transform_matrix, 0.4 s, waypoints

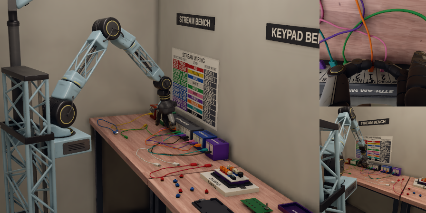R 776 64 44, 18 -2 -98, 22 97 2, 4, tips 0 -14 157, 30 115 165, 0 13 160, -30 115 164. Base. Camera -899 -2158 818, 57 79 -23, 81 -58 1
matrix: -0.958 0.222 0.181 0.776 0.222 0.975 -0.019 0.064 -0.181 0.022 -0.983 0.044; gripper: 0.004; thumb: 0.000 -0.014 0.157; index: 0.030 0.115 0.165; middle: 0.000 0.013 0.160; ring: -0.030 0.115 0.164
base: 0.000 0.000 0.000

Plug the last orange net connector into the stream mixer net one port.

matrix: -0.960 0.217 0.179 0.771 0.218 0.976 -0.017 0.065 -0.178 0.023 -0.984 0.049; gripper: 0.012; thumb: 0.000 -0.019 0.158; index: 0.030 0.120 0.160; middle: 0.000 0.016 0.161; ring: -0.030 0.125 0.157
